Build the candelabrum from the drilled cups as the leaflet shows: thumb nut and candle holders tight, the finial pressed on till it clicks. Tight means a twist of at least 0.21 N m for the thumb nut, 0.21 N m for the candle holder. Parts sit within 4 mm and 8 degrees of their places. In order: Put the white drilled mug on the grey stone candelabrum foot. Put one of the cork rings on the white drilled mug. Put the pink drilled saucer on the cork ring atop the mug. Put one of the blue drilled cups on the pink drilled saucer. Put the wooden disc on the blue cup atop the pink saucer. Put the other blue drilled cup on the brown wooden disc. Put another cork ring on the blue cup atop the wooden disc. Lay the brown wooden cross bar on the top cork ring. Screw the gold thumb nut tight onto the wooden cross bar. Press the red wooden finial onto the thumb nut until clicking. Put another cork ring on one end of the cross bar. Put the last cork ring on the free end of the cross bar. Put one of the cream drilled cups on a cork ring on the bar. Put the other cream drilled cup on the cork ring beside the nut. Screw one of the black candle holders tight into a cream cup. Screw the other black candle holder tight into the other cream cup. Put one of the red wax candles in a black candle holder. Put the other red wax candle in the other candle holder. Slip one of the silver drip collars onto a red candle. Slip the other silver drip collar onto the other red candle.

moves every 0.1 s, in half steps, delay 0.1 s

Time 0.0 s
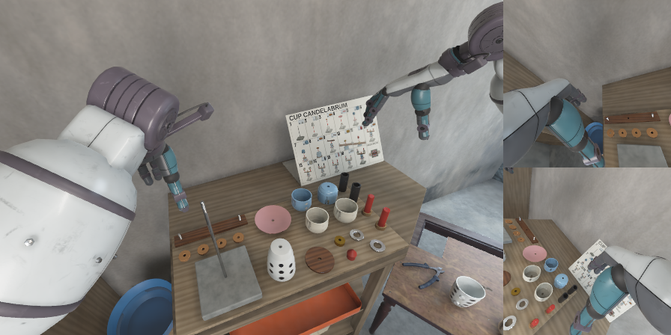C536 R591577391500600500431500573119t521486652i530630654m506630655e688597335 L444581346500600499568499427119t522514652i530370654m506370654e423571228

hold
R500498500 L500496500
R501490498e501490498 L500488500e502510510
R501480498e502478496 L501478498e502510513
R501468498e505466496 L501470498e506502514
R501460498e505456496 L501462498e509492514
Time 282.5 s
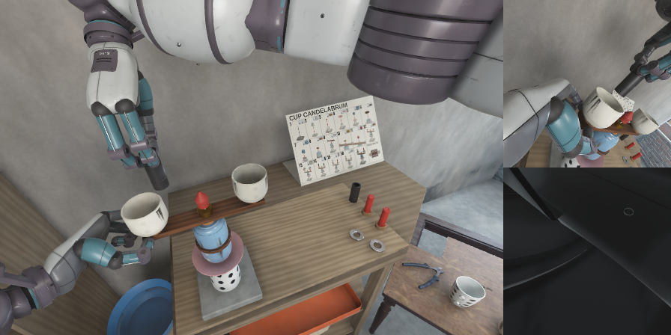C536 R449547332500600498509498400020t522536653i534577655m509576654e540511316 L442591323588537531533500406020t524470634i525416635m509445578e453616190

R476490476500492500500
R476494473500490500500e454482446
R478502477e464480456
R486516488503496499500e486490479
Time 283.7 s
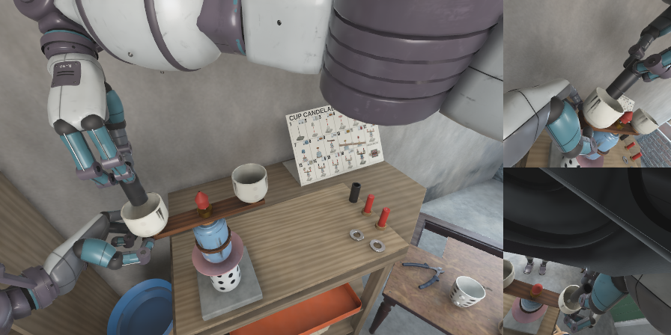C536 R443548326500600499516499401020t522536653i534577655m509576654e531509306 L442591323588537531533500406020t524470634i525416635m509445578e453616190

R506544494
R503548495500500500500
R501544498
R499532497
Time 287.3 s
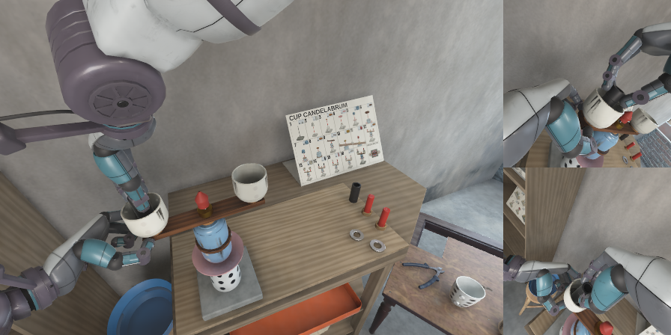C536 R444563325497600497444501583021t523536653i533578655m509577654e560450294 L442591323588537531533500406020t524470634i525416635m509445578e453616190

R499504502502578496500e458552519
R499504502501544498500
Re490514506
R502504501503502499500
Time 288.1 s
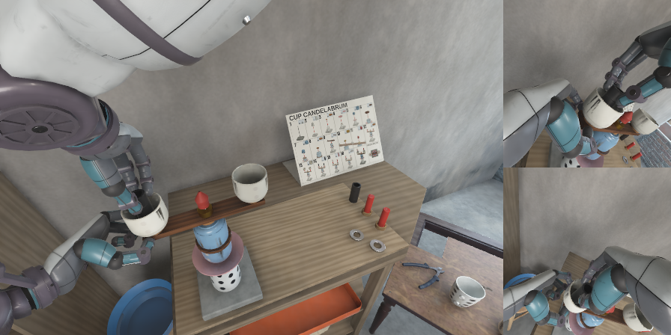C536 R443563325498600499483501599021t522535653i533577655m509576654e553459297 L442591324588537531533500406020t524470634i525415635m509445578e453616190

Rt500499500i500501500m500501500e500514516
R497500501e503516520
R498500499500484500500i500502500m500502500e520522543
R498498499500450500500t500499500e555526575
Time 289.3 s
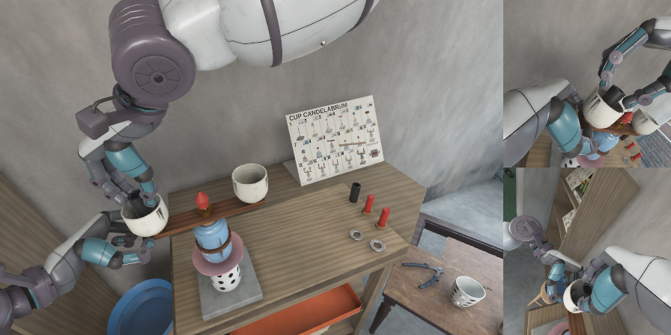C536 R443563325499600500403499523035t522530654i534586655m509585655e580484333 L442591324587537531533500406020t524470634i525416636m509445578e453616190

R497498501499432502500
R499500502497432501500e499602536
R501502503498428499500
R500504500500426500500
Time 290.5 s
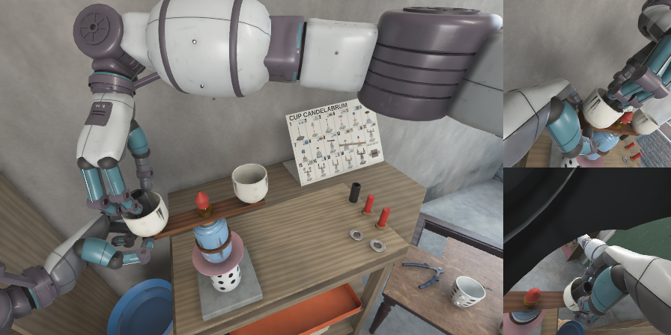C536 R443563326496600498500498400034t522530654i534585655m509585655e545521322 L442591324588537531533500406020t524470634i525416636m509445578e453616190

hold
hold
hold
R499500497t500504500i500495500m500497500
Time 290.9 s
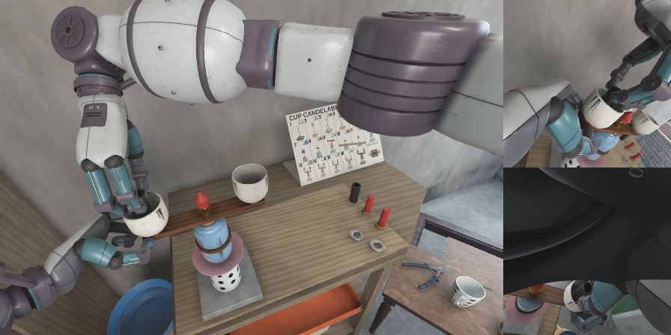C536 R443563326497600498508499400035t522530654i534585655m509585655e540520318 L442591324588537531533500406020t524470634i525416635m509445578e453616190

R500500496501502498500t500506500i500493500m500495500
R501500498t500506500i500493500m500495500
Rt499506500i500493500m500495500
Rt500500499m500495500
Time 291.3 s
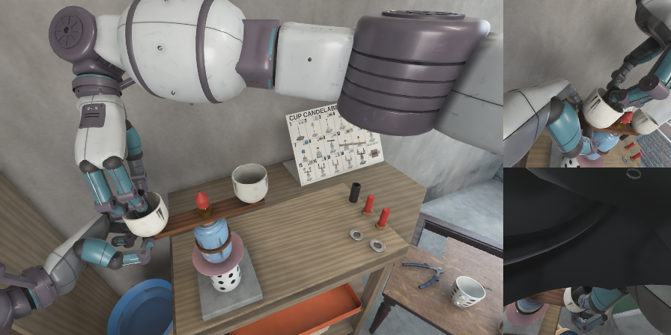C536 R443563325498600499508499400024t522535654i534579655m509580655e541520318 L442591324588537531533500406020t524470634i525416636m509445578e453616190

R498500499500502500500i500498499m500495500
Rt501505498i499496498m500499499
R500500500500506500500t501511498i499495498m500499498
R502500501500532500500t501513497i499493498m500498498e545496540
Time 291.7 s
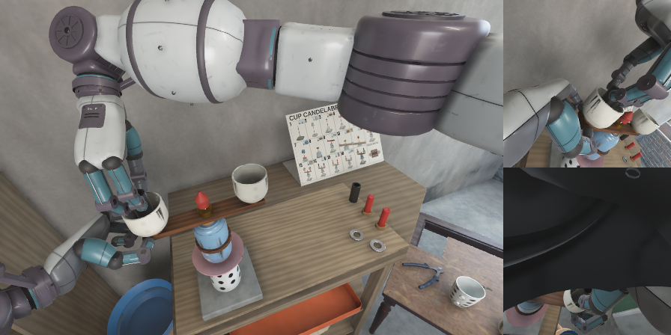C536 R443563325498600499506499400022t522535653i534577655m509578655e541521319 L442591324588537531533500406020t524470634i525416636m509445578e453616190

R502500501500562500500t501512498m500496499
R504500502497580501500e604498581
R504500502496586503500
R502502501496588503500e610484565
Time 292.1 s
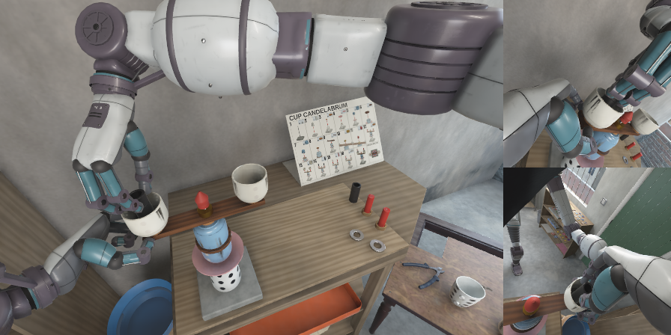C536 R444563325500600500457500410020t521537653i534577655m509579655e559519332 L442591324588537531533500406020t524470634i525416636m509445578e453616190

R500502500498588504500
R502500501498588504500
R503502499498586504500e581444527
R503502499498580504500e564424511
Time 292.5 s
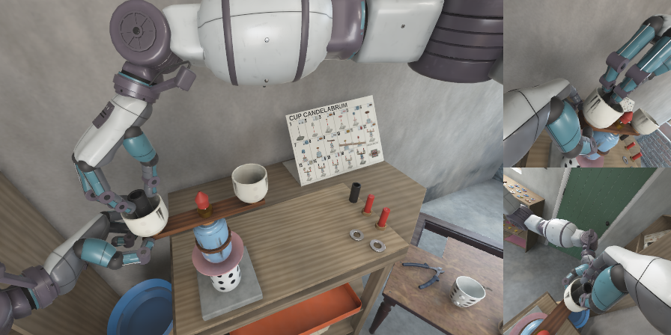C536 R444563325500600500413500451020t521537653i534577655m509579655e576511340 L442591324588537531533500406020t524470634i525415636m509445578e453616190

R500502500498576504500
R502504501498572504500e529406484
R502504501499568502500
R502502501499566502500e498394458
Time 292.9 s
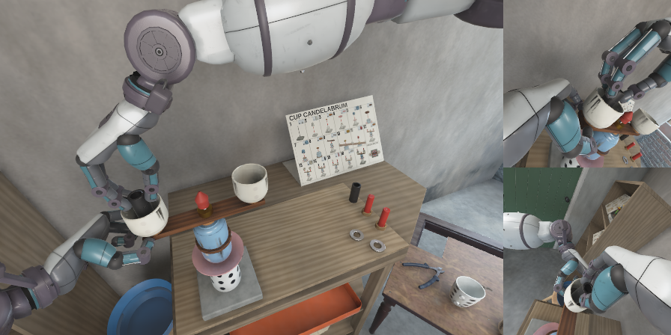C536 R444563325499600499400499500021t521537653i534577655m509579655e582492337 L442591324588537531533500406020t524470634i525415636m509445578e453616190

R500506500500568500500
R502504501500570500500
R502504501500574500500e471452462
R502504501501580498500e464492478
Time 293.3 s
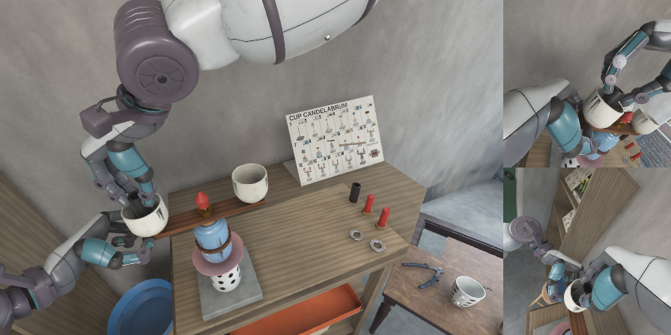C536 R444563325498600498412499547020t521537653i534578655m509579655e578476328 L442591323588537531533500406020t524470634i525415636m509445578e453616190

R501506503501584498500t503510498m499495498e454514485
R499504502501586498500e440508473
R499504502501588498500
R499504502502588496500
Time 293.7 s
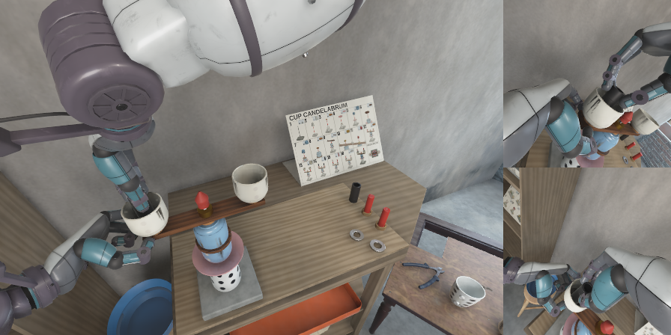C536 R444563325497600497454501589020t522537654i534577655m509578654e567478323 L442591324588537531533500406020t524470633i525415635m509445578e453616190

R500502500502570496500e434490449
R499502502502538496500
hold
hold
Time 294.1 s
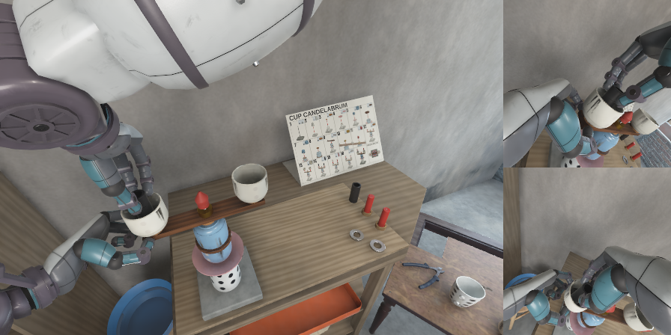C536 R444563325498600498484501599020t522536654i534577655m508577654e559477317 L442591324588537531533500406020t524470634i525415635m509445578e453616190

hold
Rt500506499i499497499m500499499
R499500502t499500500i500499500m500500501
R499500502500498500500t500499500i500501500m500501500
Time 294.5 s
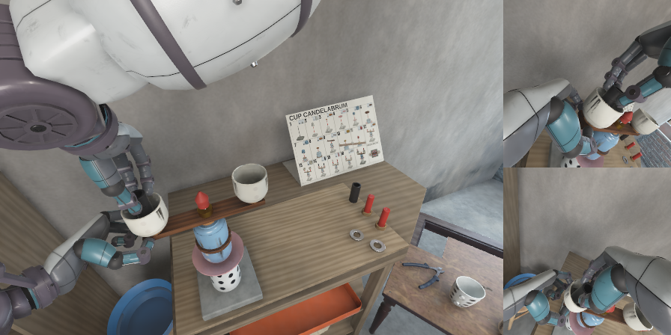C536 R444563325498600499484501599021t522536654i534577655m508578654e559476317 L442591324588537531533500406020t524470634i525415636m509445578e453616190

R500500500500490500500m500501500
R500500500502458501500t501500500i500501500
R498498499502420501500t500499500i500502500m500502500e569508550
R502500501502400501500t500495500i500505500m500505500
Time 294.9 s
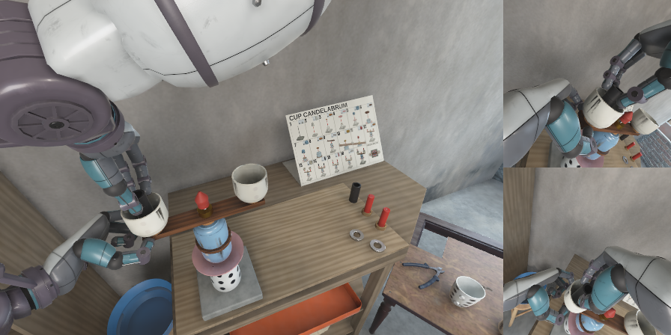C536 R443563325499600499457500590025t522534654i534579655m508579654e565477322 L442591323588537531533500406020t524470634i525415636m509445578e453616190

R504498502500396500500t499494499i500507500m500507500
R502504501499406502500t499496499e571552563
R497500501498416504500t500500499m501502500
R498498499498424504500i499500500
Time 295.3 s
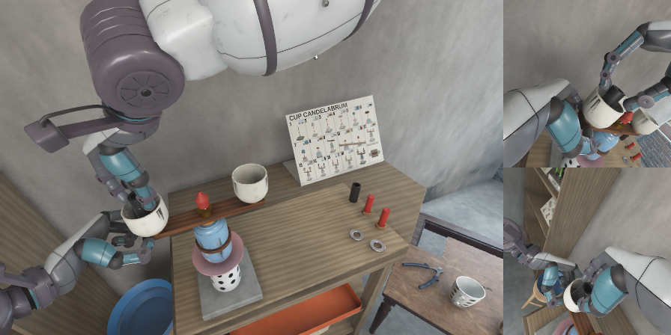C536 R444563325499600500414499551036t521529653i534585655m508586654e576483331 L442591324588537531533500406020t524470633i525415635m509445578e453616190

R499500502499426502500
R499500502499428502500
R499500502499430502500
R497500501499428502500
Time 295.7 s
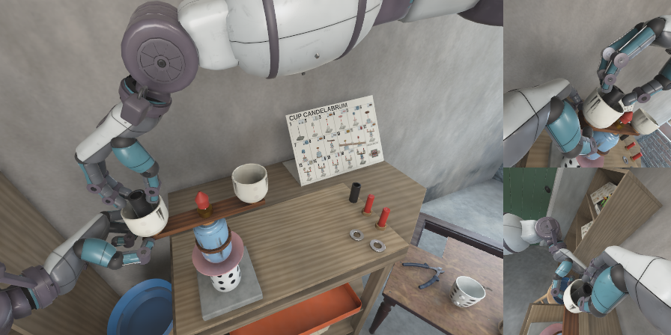C536 R443563325499600500400499502034t522530653i533585655m509585654e582497339 L442591324587537531533500406020t524470634i525415635m509445578e453616190

R497500501498426499500
R500502500498424499500
R500500500500420500500
R498502499500414500500e426554474
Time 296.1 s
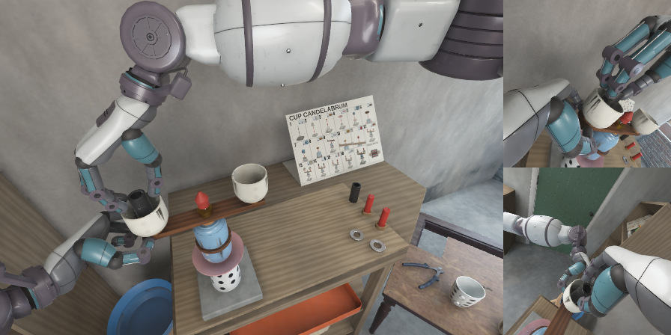C536 R444563325498600500416498446034t522530653i533585655m509585654e576518341 L442591324588537531533500406020t524470634i525415635m509445578e453616190

R498500499501404498500
R497502496501396498500
R497500496502392496500e366502415
R497502496502392496500
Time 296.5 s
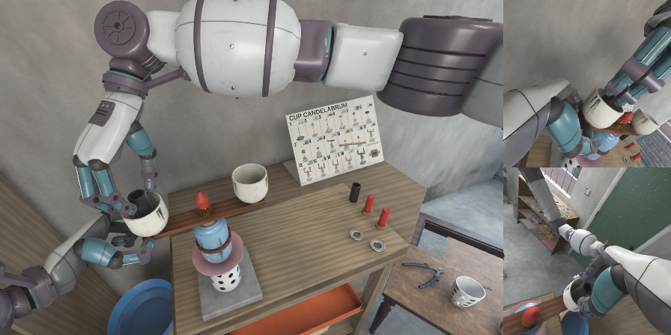C536 R443563326496600499462498407034t522530653i533585655m509585654e561524334 L442591324588537531533500406020t524470634i525415635m509445578e453616190

R498496495502418496500
R499498493502458496500
hold
R504500502502498496500
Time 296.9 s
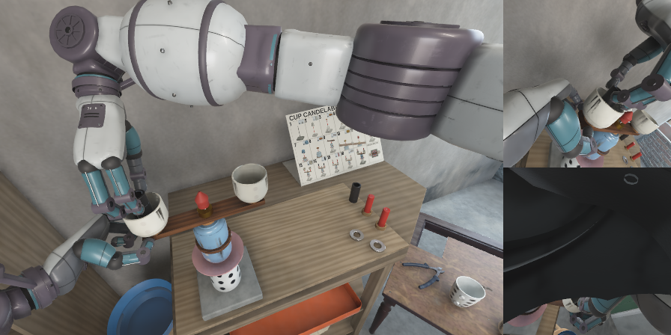C536 R443563325497600499508499400034t522530653i533585655m509585654e541522319 L442591324588537531533500406020t524470634i525415635m509445578e453616190

hold
R498500499
Rt500499500i500498499
R502500501t500503500i500494499m500496500
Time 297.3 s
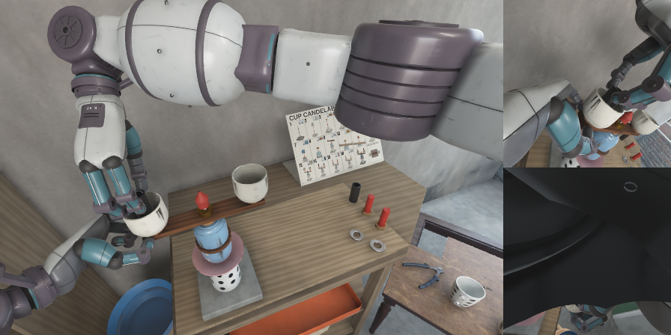C536 R443563325498600499508499400034t522530653i533585655m509585654e540522318 L442591324588537531533500406020t524470634i525415636m509445578e453616190

R504502502t500504500m500495500e507490504
R504502502500502500500i500496500e508486506
Rt500503500i500497500m500495500e505486503
Rt500503500i500496500m499500500
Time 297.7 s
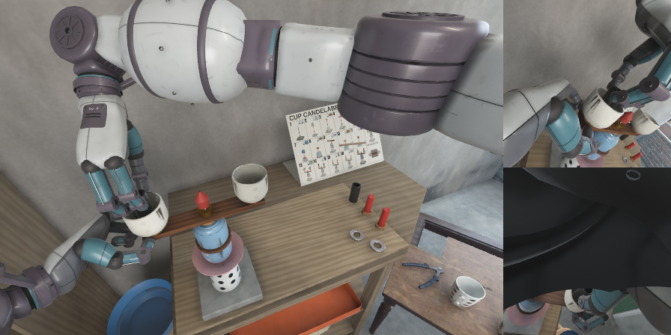C536 R444563325498600499507499400025t522534653i533579654m509580654e541520319 L442591324588537531533500406020t524470634i525415635m509445578e453616190

Ri500496500
R500500500500502500500t499500500i500501500m500498499
R500500500t500503499i500499499m500496499
R500502500500522500500t500504499
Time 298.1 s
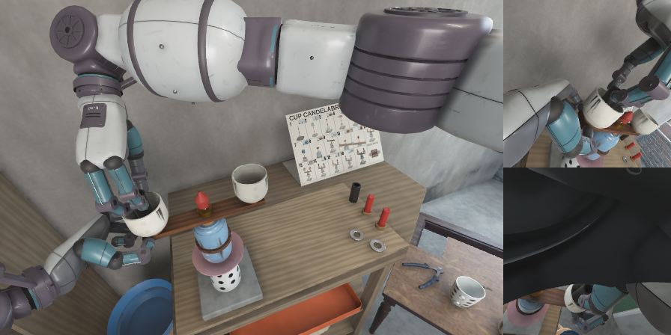C536 R444563325498600499507499400024t522534653i534578655m509580654e541520319 L442591324588537531533500406020t524470634i525415635m509445578e453616190

R500502500499552502500t500505499
R503500504497574501500i499498500
R504500505496584503500t501506499
R502500501496588503500t501506499m500496499e608494569
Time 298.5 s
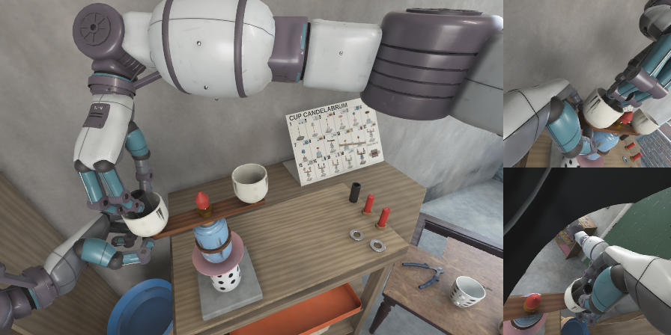C536 R444563325499600500470500405023t521536653i534578654m509580654e552521328 L442591324588537531533500406020t524470633i525415635m509445578e453616190

R502500501496588503500t502507499i499496499
R502500501498588504500e595466546
R502502501498588504500m500495498
R502500501498584504500e572436522
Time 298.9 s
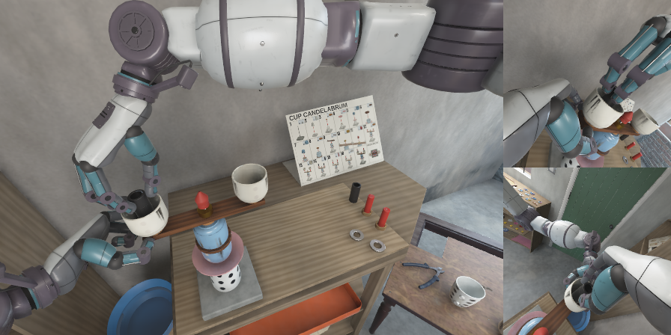C536 R444563325500600500416500446022t522536653i533578655m509579655e575515340 L442591324588537531533500406020t524470633i525415636m509445578e453616190

R502502501498578504500
R502502501498572504500e537414495
R502502501499570502500
R504502502499570502500
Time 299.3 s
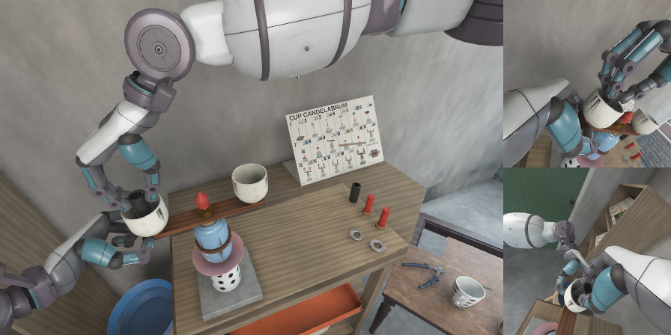C536 R444563325499600499400499495022t522536653i533578655m509579654e582498339 L442591324588537531533500406020t524470633i525415636m509445578e453616190

R504504502499570502500e493406462
R504504502500570500500
R504504502501572498500
R502504501501578498500
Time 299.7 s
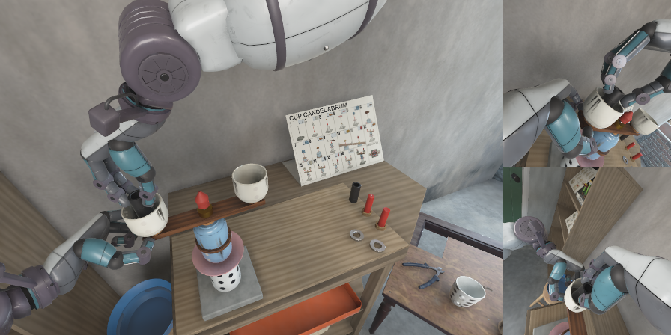C536 R444563325498600498410499543022t523537653i534579655m509579654e579482331 L442591324588537531533500406020t524470634i525415635m509445578e453616190

R503504504501584498500t499505498i499495498
R503504504501588498500e442490465
R503504504501590498500
R502504505501590498500
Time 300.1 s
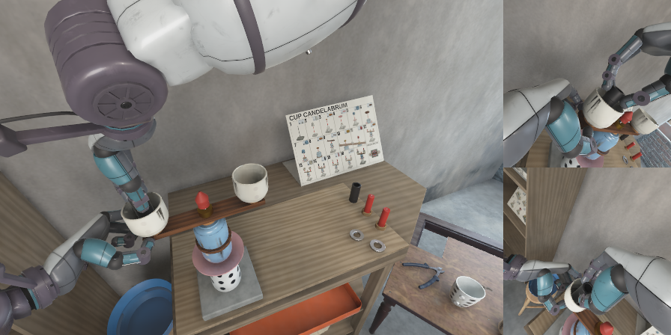C536 R444563325498600497443501582022t523536652i534579654m509579654e572477325 L442591323588537531533500406020t524470634i525415635m509445578e453616190

R501500503504578497500
R502500501504546497500t499507499m500498500
hold
R503500504501502498500
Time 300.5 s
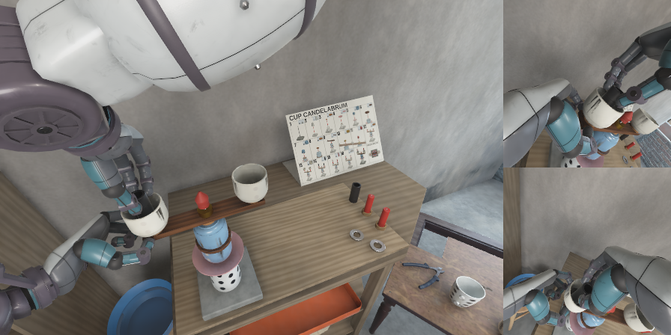C536 R444563325497600499484501599022t522535653i533578654m509578654e559477318 L442591323588537531533500406020t524470634i525415635m509445578e453616190

hold
hold
R502500501t499505499i500498500m500499500
R500498500t500501500i500499500m500499500
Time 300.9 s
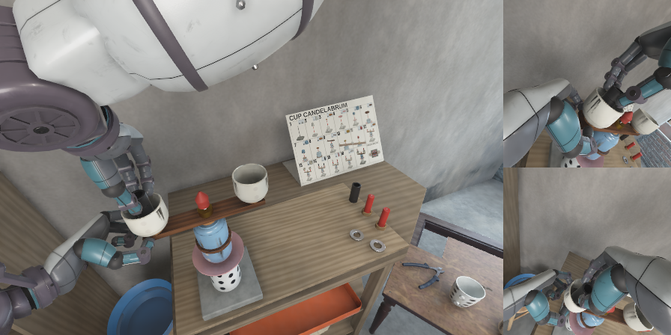C536 R444563325498600499484501599022t522535653i534578654m509578654e559477317 L442591324588537531533500406020t524470634i525415635m509445578e453616190

Rt500499500i500501500m500501500
R500498500500492500500
R500498500500456500500t500499500i500501500m500501500e537496524
R500498500500420500500t500499500i500501500m500502500
R502498501502400501500t500496500i500503500m500504500e585524566
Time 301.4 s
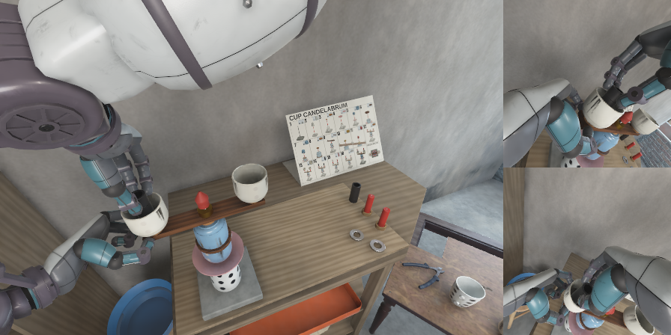C536 R443563325498600499473501596025t522534653i534579654m509579654e561477319 L442591324588537531533500406020t524470634i525416636m509445578e453616190

R502500501501396503500t500497500
R499498502501404503500t500498500e572548561
R499502502499416502500i500502500m500503500
R498500499499424502500i500502500
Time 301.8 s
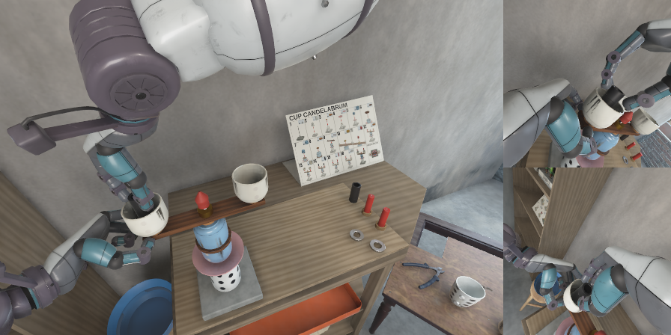C536 R444563325499600500418499557031t522531653i534582654m509583654e577483331 L442591324587537531533500406020t524470634i525415635m509445578e453616190

R498498499498426504500t499500500i500502500e531568539
R497498501498428504500e519588537
R498498504499430502500
R499504502498428499500i500501500
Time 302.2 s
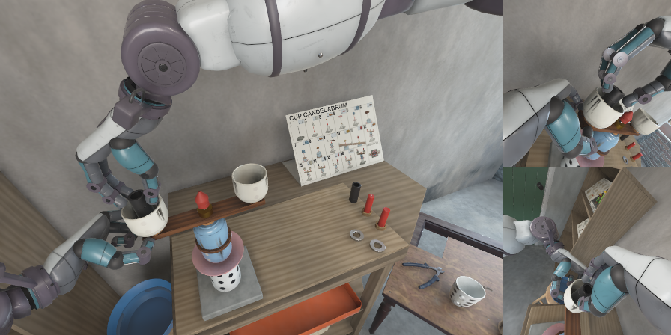C536 R444562325498600500400498508033t522531653i534584654m509585654e583497339 L442591324587537531533500406020t524470634i525415635m509445578e453616190

R499502502500426500500
R498502499500424500500
R498500499500418500500e444566486
R498500499498412499500
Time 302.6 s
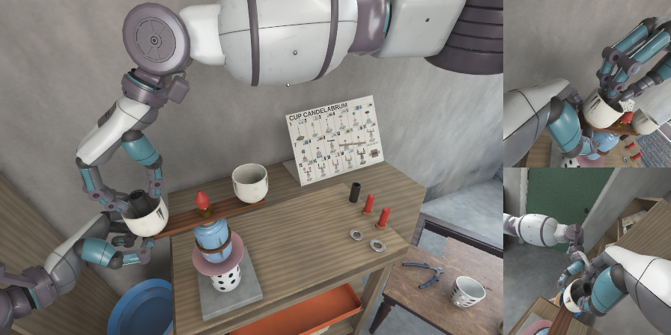C536 R444563325498600500409498458034t521531653i534585654m509585654e579515342 L442591324588537531533500406020t524470634i525415635m509445578e453616190

R497502501501406498500
R498502499501398498500e383522438
R497502496501392498500
R497500496502390496500
